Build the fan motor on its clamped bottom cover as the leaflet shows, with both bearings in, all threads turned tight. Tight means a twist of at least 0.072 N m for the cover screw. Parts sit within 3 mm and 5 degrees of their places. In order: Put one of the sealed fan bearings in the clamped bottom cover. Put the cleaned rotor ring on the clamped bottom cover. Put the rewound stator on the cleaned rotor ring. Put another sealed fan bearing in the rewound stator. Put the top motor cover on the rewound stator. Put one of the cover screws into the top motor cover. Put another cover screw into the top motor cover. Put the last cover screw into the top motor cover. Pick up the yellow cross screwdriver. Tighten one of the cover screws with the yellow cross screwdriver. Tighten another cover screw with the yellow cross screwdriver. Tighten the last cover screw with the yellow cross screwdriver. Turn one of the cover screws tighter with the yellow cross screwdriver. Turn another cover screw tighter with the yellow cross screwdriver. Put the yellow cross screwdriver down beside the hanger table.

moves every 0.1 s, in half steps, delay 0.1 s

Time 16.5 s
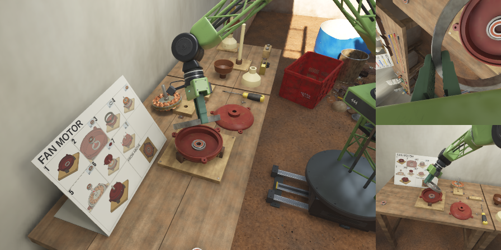C541 R514643407520576438477565572013e597532464

hold
hold
hold
R501520496515500505500
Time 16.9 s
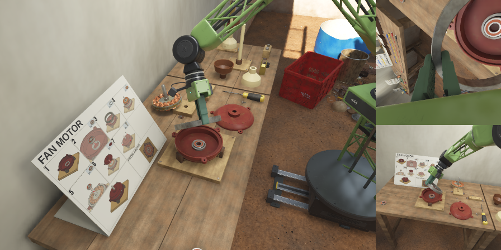C541 R515644408520576438477565572013e597533464

R502542491526500508500
R505552485531500510500
R505550487533500509500
R503546487535500511500
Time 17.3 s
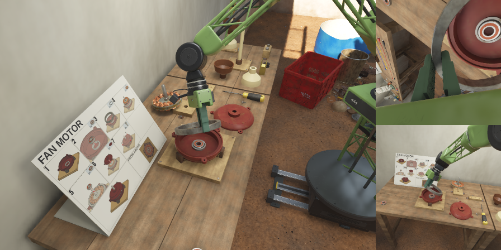C541 R515652406517584449474554580013e598533459

R504542489535500511500
R504540491533500511500
R503540493533500511500
R501534494529500510500
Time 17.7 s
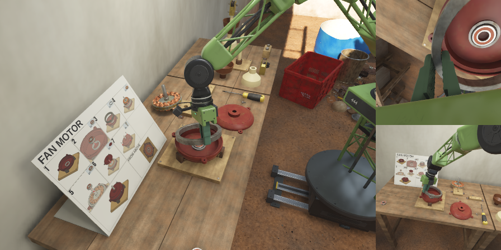C541 R516663403509596474471528592013e600535447

R500526498525500509500
R500520500520498508500
R500520500520498506500
R500518502518500506500
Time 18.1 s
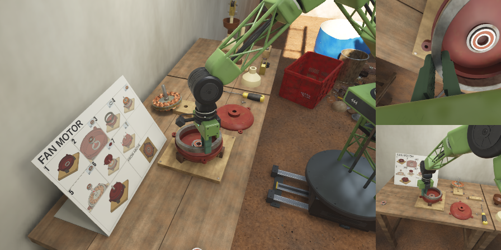C541 R516669403504599489469512594013e600537441

R500516502516500507500
R500508502511500504500
hold
hold
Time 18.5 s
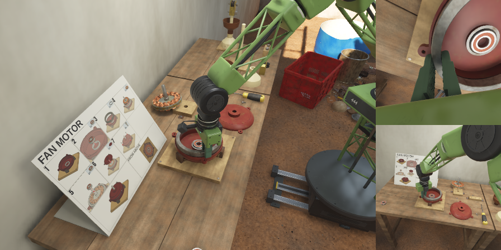C541 R516673403501600497469503595013e600538438

hold
R500500500502500500510
R500498500500500500505
hold
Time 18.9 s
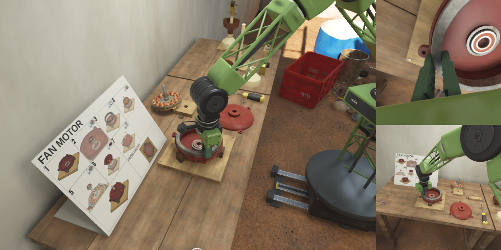C541 R516673403502600497470503595019e600538438

hold
hold
hold
R500472502500500500518
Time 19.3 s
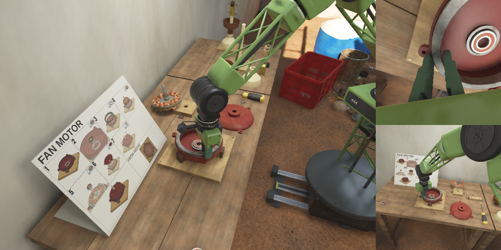C541 R516673403501600497470503595019e600538438

R497446507
R485440536500500498500
R468458569497500495500
R458470589497500495500
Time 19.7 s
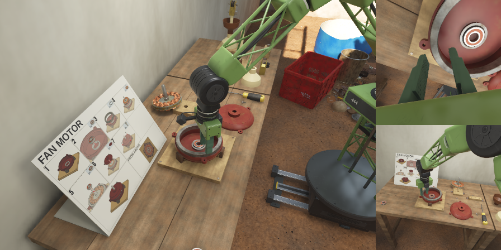C541 R514663408502600497470504595037e601534444

R457476594497500495500
R459484593497500495500
R458486595497500495500
R458486595497500497500
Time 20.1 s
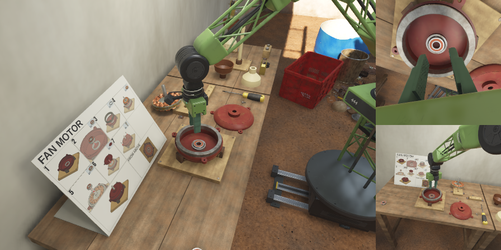C541 R506659426506600494470507595037e597535454

R458488595497500497500
R458490595497500495500
R458492595497500495500
R456494596497500495500
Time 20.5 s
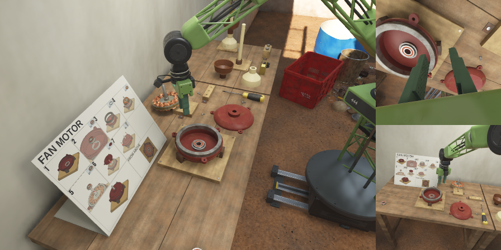C541 R496656449510599492470511595037e590540470

R458492597
R456496596499500496500
R458494595497498495500
R456498596497500495500
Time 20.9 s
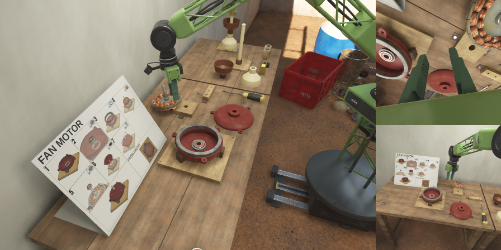C541 R486654469513599490470514594037e583548483

R458500595497500495500
R461504591497500497500
R463508582497500497500
R473512561
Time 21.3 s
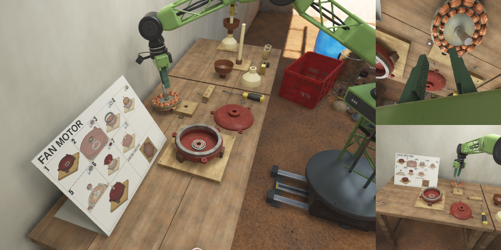C541 R478654487517598487471517594037e578557492

R482518539500500498500
R492510518
hold
hold
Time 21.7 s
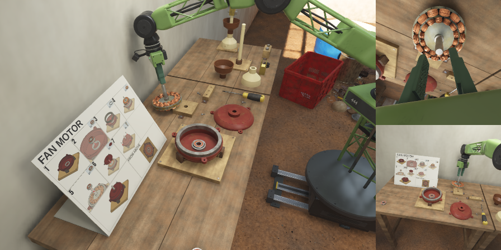C541 R474657497518597486471519594037e574565498

hold
R503526495
R508550492
R510564492
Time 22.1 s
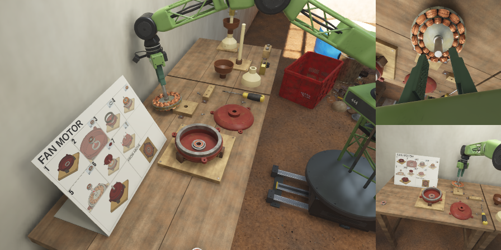C541 R475662496518597487471518594037e573566498

R513558493
R510552492
R508542492
R503524497
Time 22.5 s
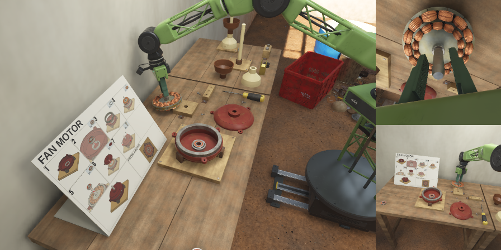C541 R477673495518597487471518594037e572568497

R502508500
hold
R500498500500500500464
hold
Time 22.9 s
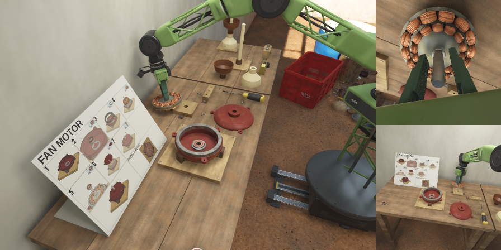C541 R477674494518597487471518594036e572568497

R500500500
hold
hold
hold
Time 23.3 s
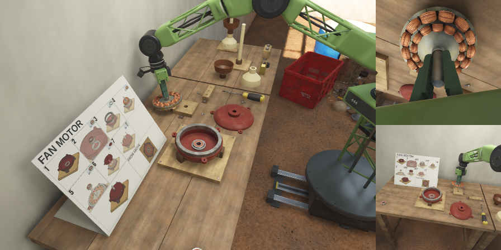C541 R477674495518597487471518594016e572568497

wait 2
R500490500
R500476500
R500452498
R501430496
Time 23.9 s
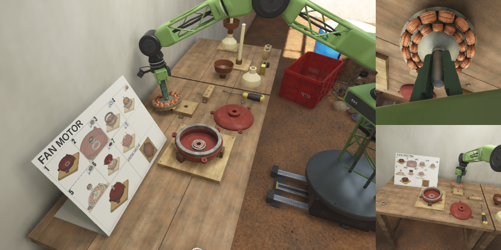C541 R477673494518597487471518594016e573566497

R511418475500500502500
R522426450503500503500
R534438425503500505500
R539452416503500505500
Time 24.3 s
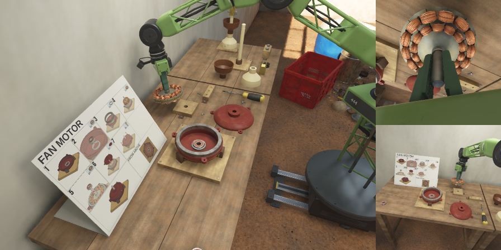C541 R480659487516598489470516594016e579554490

R542460411503500505500
R542462411505500505500
R543466408505500505500
R543468406503498505500
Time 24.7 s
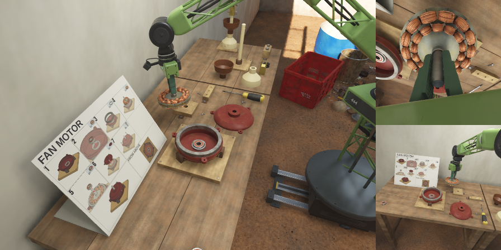C541 R489653468511599492470511595016e588541478

R543470408503498505500
R544472410503500505500
R543476408503500505500
R543480406505500505500
